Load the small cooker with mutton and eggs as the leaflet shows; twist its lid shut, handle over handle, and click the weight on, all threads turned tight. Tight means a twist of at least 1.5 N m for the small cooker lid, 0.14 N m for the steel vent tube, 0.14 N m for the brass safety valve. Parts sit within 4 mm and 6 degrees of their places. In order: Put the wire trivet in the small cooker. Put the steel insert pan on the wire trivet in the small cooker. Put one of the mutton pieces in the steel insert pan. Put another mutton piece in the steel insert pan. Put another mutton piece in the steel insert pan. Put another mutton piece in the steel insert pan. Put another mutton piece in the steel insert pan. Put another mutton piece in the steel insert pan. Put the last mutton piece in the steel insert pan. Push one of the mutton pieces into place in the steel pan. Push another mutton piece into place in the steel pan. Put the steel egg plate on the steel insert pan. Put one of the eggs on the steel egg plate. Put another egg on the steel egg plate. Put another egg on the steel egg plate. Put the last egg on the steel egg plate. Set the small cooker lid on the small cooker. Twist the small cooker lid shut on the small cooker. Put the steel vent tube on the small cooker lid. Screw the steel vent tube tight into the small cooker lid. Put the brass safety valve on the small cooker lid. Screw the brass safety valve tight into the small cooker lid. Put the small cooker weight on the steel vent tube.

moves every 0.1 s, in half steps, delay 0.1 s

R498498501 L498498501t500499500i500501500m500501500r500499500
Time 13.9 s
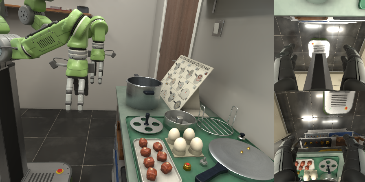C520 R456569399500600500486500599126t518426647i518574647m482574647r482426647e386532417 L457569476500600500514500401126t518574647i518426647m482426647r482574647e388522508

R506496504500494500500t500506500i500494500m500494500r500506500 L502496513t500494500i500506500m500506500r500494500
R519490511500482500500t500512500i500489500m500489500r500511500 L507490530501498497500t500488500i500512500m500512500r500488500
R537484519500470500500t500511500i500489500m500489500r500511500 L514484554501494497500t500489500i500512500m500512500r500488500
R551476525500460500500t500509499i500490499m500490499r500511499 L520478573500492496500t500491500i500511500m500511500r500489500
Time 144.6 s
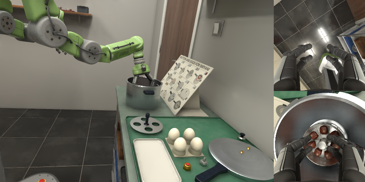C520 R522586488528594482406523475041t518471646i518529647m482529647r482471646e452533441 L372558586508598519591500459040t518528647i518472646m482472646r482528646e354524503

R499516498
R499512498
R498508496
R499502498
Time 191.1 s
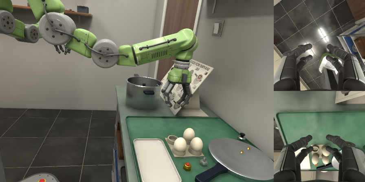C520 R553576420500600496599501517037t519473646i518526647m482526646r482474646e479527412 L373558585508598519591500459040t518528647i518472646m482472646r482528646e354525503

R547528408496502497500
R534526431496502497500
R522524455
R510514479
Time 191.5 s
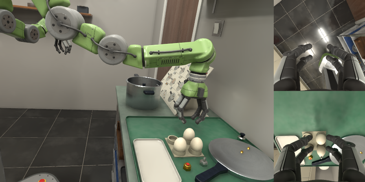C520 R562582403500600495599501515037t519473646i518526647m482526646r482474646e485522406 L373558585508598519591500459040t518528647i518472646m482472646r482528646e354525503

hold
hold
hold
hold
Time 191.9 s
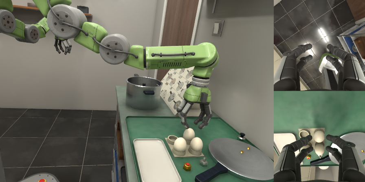C520 R563584401501600494599500515037t519473646i518526647m482526646r482474646e486522406 L373558585508598519591500459040t518528647i518472646m482472646r482528646e354525503

R497516499
R497532499
R497538499
R498530501
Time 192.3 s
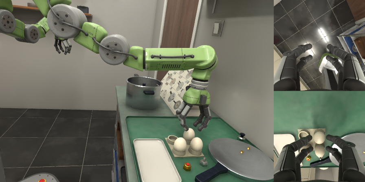C520 R563588401501600494599500515037t519473646i518526647m482526646r482474646e486523406 L373558585508598519591500459040t518528647i518472646m482472646r482528646e354525503

R498520501499500498500
R497512499
R497506499
R497506499
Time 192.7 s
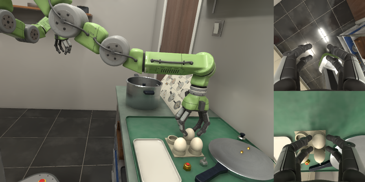C520 R563592401501600494599500515037t519473646i518526647m482526646r482474646e486523406 L373558585508598519591500459040t518528647i518472646m482472646r482528646e354525503

hold
hold
hold
R496498500t500505500i500494500m500495500r500505500
Rt500511500i500489500m500489500r500511500
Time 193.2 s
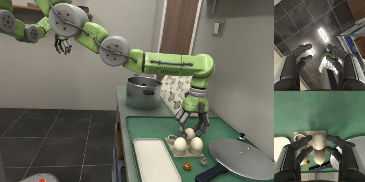C520 R564593401501600494599500515037t519474646i518526647m482526646r482474646e486523406 L373558585508598519591500459040t518528647i518472646m482472646r482528646e354525503

Rt500502499i500496499m500496499r500503499
Rt500505499i500491498m500491498r500509498
Rt499500500i500499500m500497500r500503500
Rt500498501i500501501
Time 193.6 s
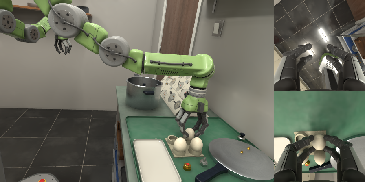C520 R563593401501600494599500515022t519480646i518518646m482518646r482481646e485524406 L373558585508598519591500459040t518528647i518472646m482472646r482528646e354525503

Rt500501500i500498500m500499500r500501500
Rt500504499i500493498m500495498r500505498
Rt500503499i500495498m500497498r500503498
Rr500503499
Rm500497499r500504499
Rt500502499
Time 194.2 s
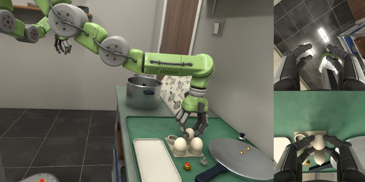C520 R563593401501600494599500515021t518480646i518518646m482517646r482481646e486524406 L373558585508598519591500459040t518528647i518472646m482472646r482528646e354525503

hold
R497484499i500496499
R498458501m500496499
R491434514i500495499
R481422537t500503499r500505498
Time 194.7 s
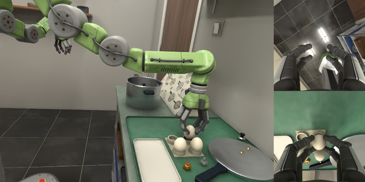C520 R563586402501600494599499515021t519480646i518517646m482517646r482481646e485523406 L373558585508598519591500459040t518528647i518472646m482472646r482528646e354525503

R466426565t500504499i500494498m500495498r500506498
R455438593501498502500
R445448612
R443452617501498502500r500506498
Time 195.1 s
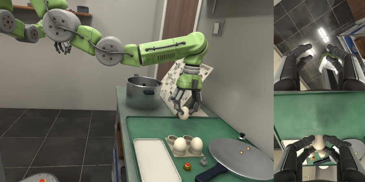C520 R555573419502600494599499516020t519481646i518517646m482517645r482482646e479525413 L373558585508598519591500459040t518528647i518472646m482472646r482528646e354525503

R443454617m500495499
R443454617501498502500
R442454615501498502500
R443456617501498502500
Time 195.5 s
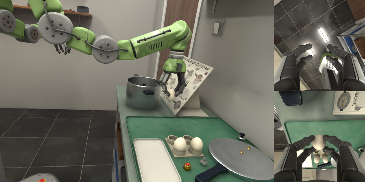C520 R544564442502600494598499517020t519481646i518517646m482517646r482482646e473524423 L373558585508598519591500459040t518528647i518472646m482472646r482528646e354525503

R441462618501498502500
R442470620501498502500
R442480620501498502500
R442486620
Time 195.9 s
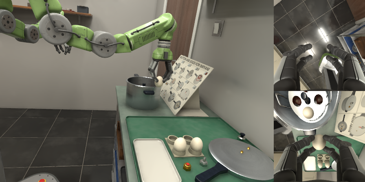C520 R533558467501600494598500519020t519481646i518517646m482517646r482482646e469521434 L373558585508598519591500459040t518528647i518472646m482472646r482528646e354525503

R442492620503498501500
R440496619503496501500
R444508610
R453528592
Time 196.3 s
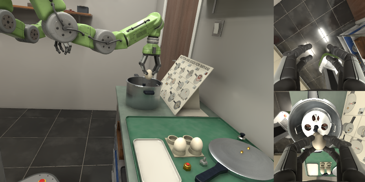C520 R522558491501600495598500520020t519481646i518517646m482517646r482482646e466520446 L373558586508598519591500459040t518528647i518472646m482472646r482528646e354525503

R469544561
R485550528
R496540505
R500520496
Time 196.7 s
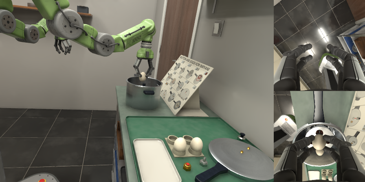C520 R518568500501600495598500520020t519481646i518517646m482517646r482482646e464525450 L372558586508598519591500459040t518528647i518472646m482472646r482528646e354525503

hold
R500498496
hold
hold
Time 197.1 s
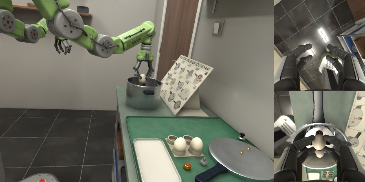C520 R518568500501600495598500520020t519481646i518517646m482517646r482482646e464525450 L372558585508598519591500459040t518528647i518472646m482472646r482528646e354525503

hold
R500498496
hold
R500498496
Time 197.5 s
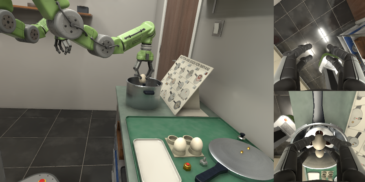C520 R518568500501600495598500520020t519481646i518517646m482517646r482482646e464526450 L372558586508598519591500459040t518528647i518472646m482472646r482528646e354525503

hold
hold
R499516498
R499532498
R497540499
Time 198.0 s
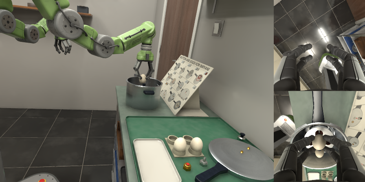C520 R518571500501600495598500520020t519481646i518517646m482517646r482482646e464527450 L372558586508598519591500459040t518528647i518472646m482472646r482528646e354525503

R499536498
R499530498
R498520496
R498512496
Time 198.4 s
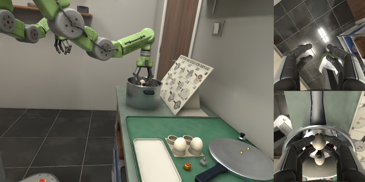C520 R518578500501600495598500520020t519481646i518517646m482517646r482482646e463529449 L373558586508598519591500459040t518528647i518472646m482472646r482528646e354525503

R498508496
R499504498
R499504498t500503499i500496499m500496499r500504499
R499504498500498500500t500501500i500499500m500499500r500502500
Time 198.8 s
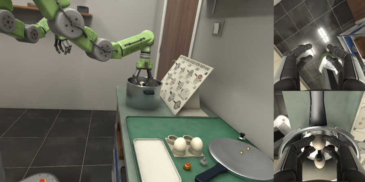C520 R518580500501600495598500520020t519481646i518517646m482517646r482482646e463529449 L372558586508598519591500459040t518528647i518472646m482472646r482528646e354525503

Rt500499500i500501500m500501500r500499500
Rt500498500i500501500m500501500r500499500
Rt500498500i500502500m500502500r500498500
Rt500497500i500503500m500503500r500498500
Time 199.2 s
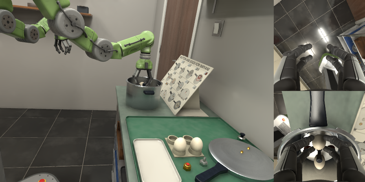C520 R518580500501600495598500521024t519479646i518519646m482518646r482480646e463529449 L372558586508598519591500459040t518528647i518472646m482472646r482528646e354525503

Rm500503500r500497500
Rt500499500i500503500m500503500
Rt500499500i500503500m500503500r500498500
Ri500503500m500503500r500498500
hold
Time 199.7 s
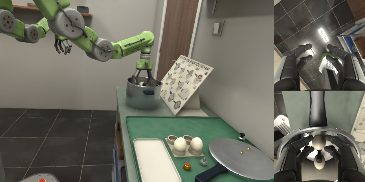C520 R518580500501600495598500521032t519476646i518524646m482523646r482476646e463529449 L372558586508598519591500459040t518528647i518472646m482472646r482528646e354525503

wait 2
R498488496
R498476496
R501458497m500501500
R502446495t500497500i500502500m500503500r500498500
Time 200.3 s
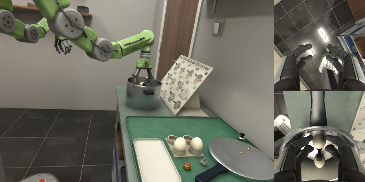C520 R518577500501600495598500521032t519476646i518524646m482524646r482476646e463528449 L372558586508598519591500459040t518528647i518472646m482472646r482528646e354525503

R507436474
R511438447501502502500i500502500
R523458414503502501500
R530484388503502501500
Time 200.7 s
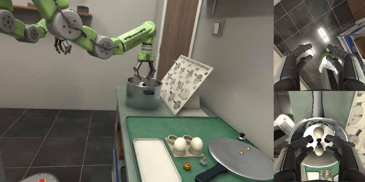C520 R520565494501600496598500521037t519473646i518526646m482526646r482474646e465527445 L372558586508598519591500459040t518528647i518472646m482472646r482528646e354525503

R534498374
R534500374501502502500
R534502374501502502500
R535506376503502501500
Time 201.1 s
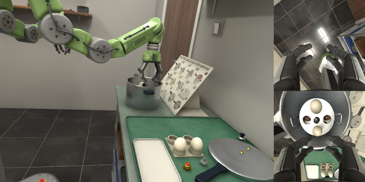C520 R527565469500600499598500520037t519473646i518526646m482527646r482474646e464529431 L372558585508598519591500459040t518528647i518472646m482472646r482528646e354525503

R533510377503502501500
R533514377
R532520378501502502500
R533524380503502501500
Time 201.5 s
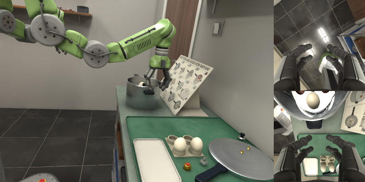C520 R534567444500600501598500519037t519473646i518526646m482527646r482474646e465532420 L372558585508598519591500459040t518528647i518472646m482472646r482528646e354525503

R533528380
R534528382502502499500
R534526382502502499500
R531526381502502499500
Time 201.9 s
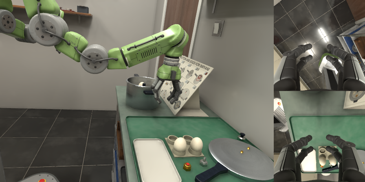C520 R541573420499600503599500517037t519473646i518526646m482527646r482474646e469534410 L373558585508598519591500459040t518528647i518472646m482472646r482528646e354525503

R531526381502502499500
R530526383502502499500
R530524392502502499500
R524524407
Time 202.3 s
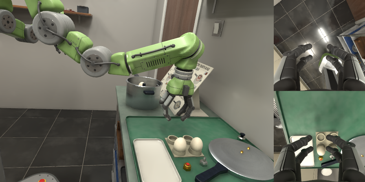C520 R547579396499600505599500516037t519473646i518526646m482527646r482474646e474533400 L373558585508598519591500459040t518528647i518472646m482472646r482528646e354525503

R518522430
R510520454500502500500
R504510478
R499502494499500498500
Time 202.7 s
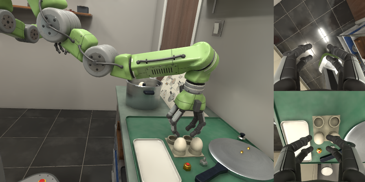C520 R551584383498600506599501515037t519473646i518526646m482527646r482474646e477530395 L373558585508598519591500459040t518528647i518472646m482472646r482528646e354525503

hold
hold
hold
hold
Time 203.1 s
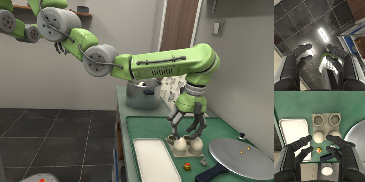C520 R551584383499600506599500515037t519473646i518526646m482527646r482474646e477531395 L373558585508598519591500459040t518528647i518472646m482472646r482528646e354525503

hold
R496498502
hold
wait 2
R497516499
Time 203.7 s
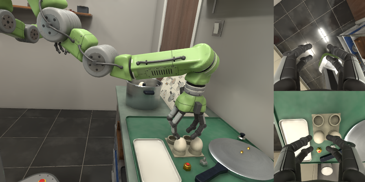C520 R551584383499600506599500515037t519473646i518526646m482527646r482474646e476531395 L373558585508598519591500459040t518528647i518472646m482472646r482528646e354525503

R496532500
R496538500
R497530499502500499500
R497520499
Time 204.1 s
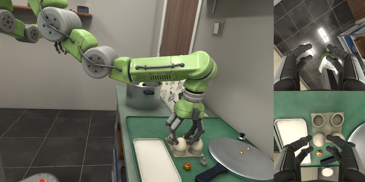C520 R551590383499600506599500515037t519473646i518526646m482527646r482474646e476532395 L373558585508598519591500459040t518528647i518472646m482472646r482528646e354525503

R497512499
R497508499
R497506499
hold
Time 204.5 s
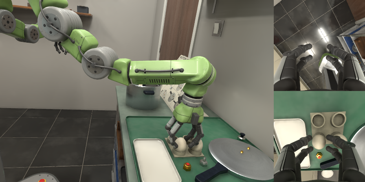C520 R551593383499600506599500515037t519473646i518526646m482527646r482474646e476533395 L373558585508598519591500459040t518528647i518472646m482472646r482528646e354525503

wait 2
Rt500504500i500495500m500495500r500505500
Rt500510500i500489500m500490500r500511500
Rt500511500m500489500
Rt500502500i500496499m500496499r500504499
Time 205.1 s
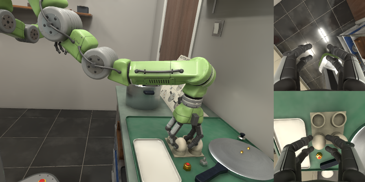C520 R551593383499600506599500515025t519480646i518520647m482521646r482480647e476533395 L373558585508598519591500459040t518528647i518472646m482472646r482528646e354525503

Rt500504498i500493497m500493497r500507497
Rm500494498
Rt500505499i500493498r500507498
Rt500503500i500495499m500496500r500505499
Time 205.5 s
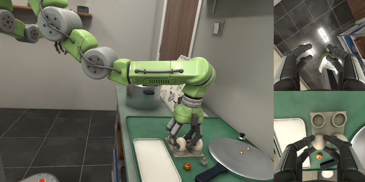C520 R551593383499600506599500515021t519481646i518518646m482518646r482482646e476533395 L373558585508598519591500459040t518528647i518472646m482472646r482528646e354525503

hold
Rt500503499r500506499
hold
R498486501
